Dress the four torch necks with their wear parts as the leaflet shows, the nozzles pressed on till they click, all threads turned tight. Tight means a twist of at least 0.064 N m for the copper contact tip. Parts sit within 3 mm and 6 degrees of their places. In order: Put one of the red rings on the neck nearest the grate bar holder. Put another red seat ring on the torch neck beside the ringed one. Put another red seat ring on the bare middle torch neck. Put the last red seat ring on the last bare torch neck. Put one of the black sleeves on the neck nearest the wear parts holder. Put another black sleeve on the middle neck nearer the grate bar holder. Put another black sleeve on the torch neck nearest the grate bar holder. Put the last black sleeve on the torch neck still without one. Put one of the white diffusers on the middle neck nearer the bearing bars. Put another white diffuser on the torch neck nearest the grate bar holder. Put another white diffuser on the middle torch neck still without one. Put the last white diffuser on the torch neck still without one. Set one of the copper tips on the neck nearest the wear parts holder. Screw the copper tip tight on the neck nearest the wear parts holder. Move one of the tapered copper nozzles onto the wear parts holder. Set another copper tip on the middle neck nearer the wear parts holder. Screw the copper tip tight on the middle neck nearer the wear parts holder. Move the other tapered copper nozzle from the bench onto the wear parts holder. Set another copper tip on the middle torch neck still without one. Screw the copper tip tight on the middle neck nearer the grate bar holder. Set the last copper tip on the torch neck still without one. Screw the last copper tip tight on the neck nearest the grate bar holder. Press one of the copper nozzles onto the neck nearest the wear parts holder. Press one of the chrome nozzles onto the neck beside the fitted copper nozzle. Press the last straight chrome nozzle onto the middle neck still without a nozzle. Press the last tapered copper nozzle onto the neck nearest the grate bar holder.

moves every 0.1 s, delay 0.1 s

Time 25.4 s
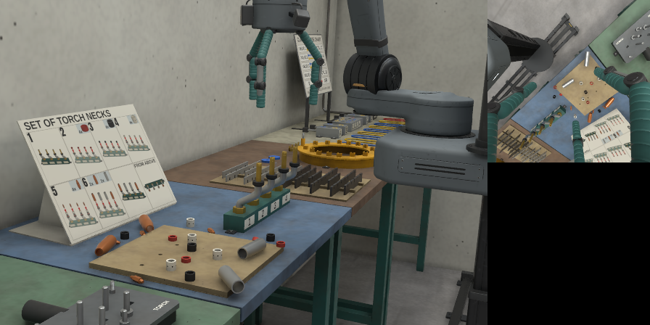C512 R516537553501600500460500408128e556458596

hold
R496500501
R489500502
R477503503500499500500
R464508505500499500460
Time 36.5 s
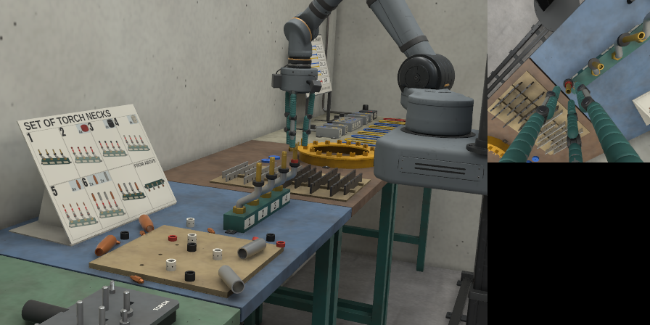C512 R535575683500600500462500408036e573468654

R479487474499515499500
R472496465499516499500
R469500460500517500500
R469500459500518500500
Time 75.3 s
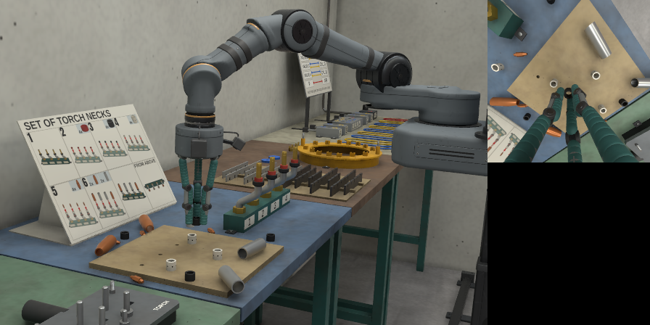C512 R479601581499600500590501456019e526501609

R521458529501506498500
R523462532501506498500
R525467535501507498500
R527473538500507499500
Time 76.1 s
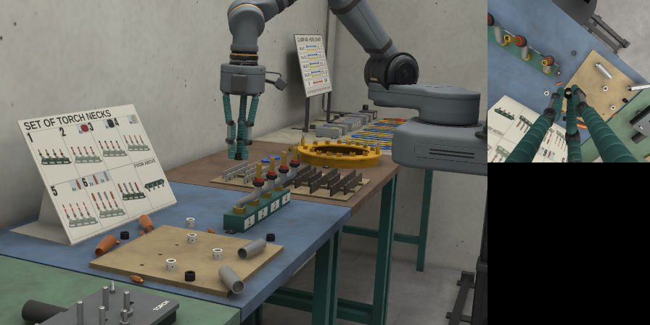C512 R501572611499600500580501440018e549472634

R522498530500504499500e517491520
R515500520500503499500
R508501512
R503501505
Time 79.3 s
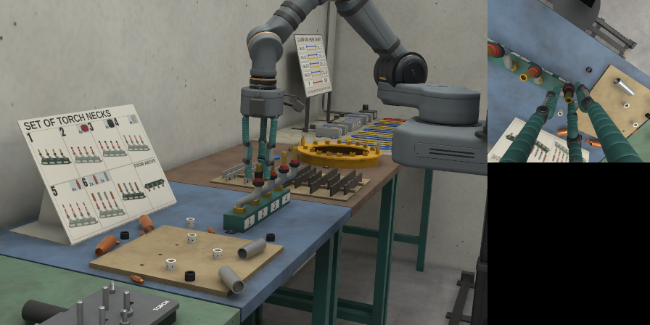C512 R511586625500600500576500435035e552474642

R500483500
R501471499500502500500
R502465498500504500500
R505471491500505499500
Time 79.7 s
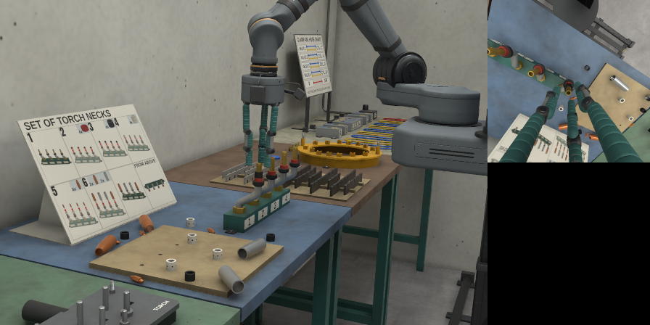C512 R511577624499600500574501433035e556471643

R508485483500505499500
R511506476500506500500
R513525475500507500500
R510540480500508500500
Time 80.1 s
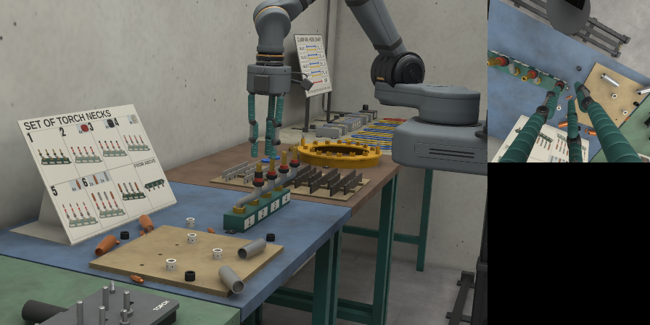C512 R515574616500600500568500427035e559467641

R506548486500509500500
R505552489499510500500e484527484
R505550490499509500500e485530485
R505543492499507500500
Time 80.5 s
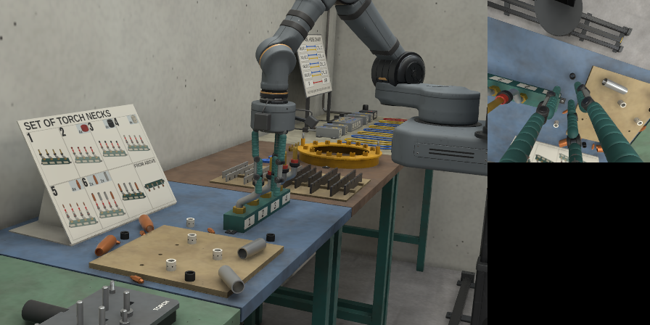C512 R518596610500600501557500418035e552476632

R504535493499506501500
R501524495499504501500
R501514497499503500500
R501506499
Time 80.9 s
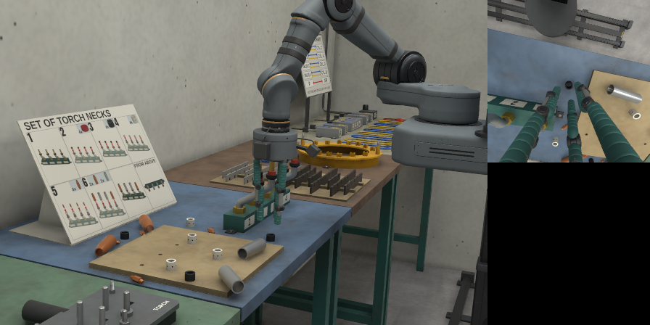C512 R519609607500600501551500414035e547486627

hold
hold
hold
hold
R500506501
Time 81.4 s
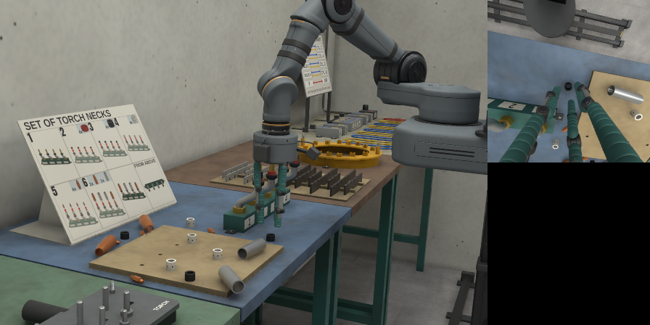C512 R519610607500600500550500413035e547487627

R500513501
R499518501
R499519500
R500515500
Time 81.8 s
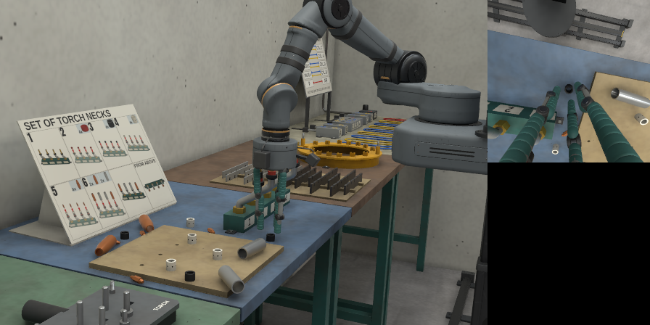C512 R519615608500600500550500413035e545491626

R500510500
hold
hold
R500500500
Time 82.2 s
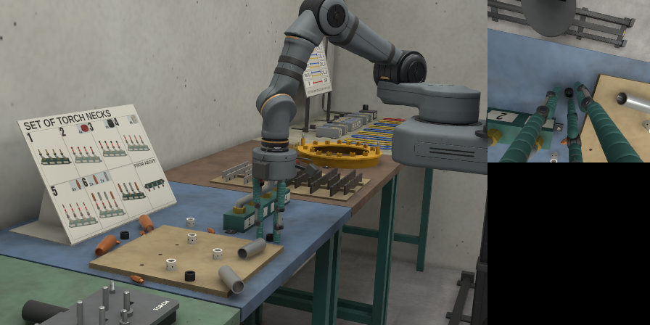C512 R519620608500600500550500413035e543495625

hold
R500500500500500500479
R500500500
hold
hold
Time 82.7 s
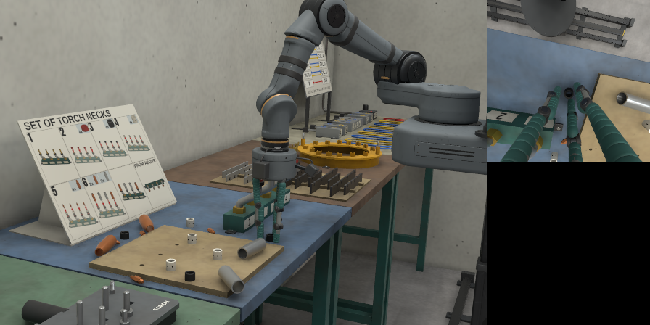C512 R519619608500600500550500413029e544494625

hold
hold
hold
R500500500500500500495
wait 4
R500493500
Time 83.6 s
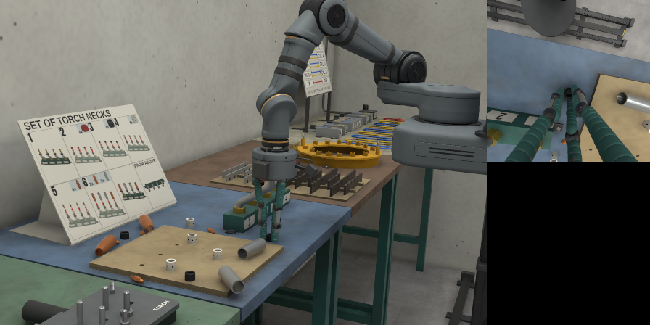C512 R519620608500600500550500413018e544495625

R500484500
R501472501500501500500
R501462503500503500500
R501454506501506500500
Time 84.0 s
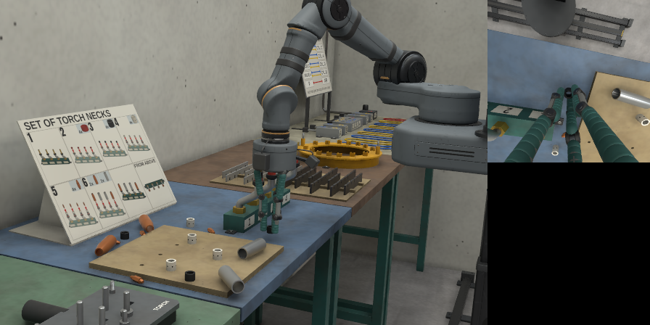C512 R519613608500600500549500413018e546489626

R501450508501509499500
R501450512501510499500
R502451518501509499500
R504455526500509499500
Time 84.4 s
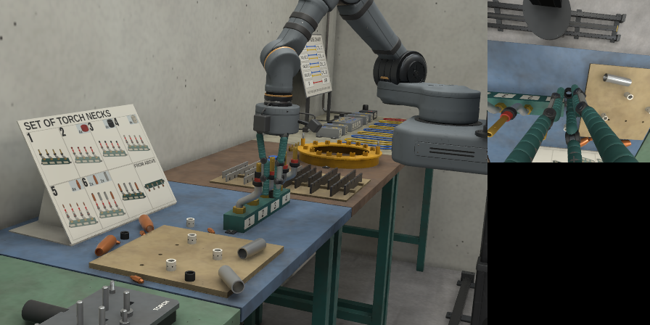C512 R519591611499600500539500408018e555475633

R505461533500509499500
R506469541501509499500
R506477547501509500500
R506487551501509499500e520494530
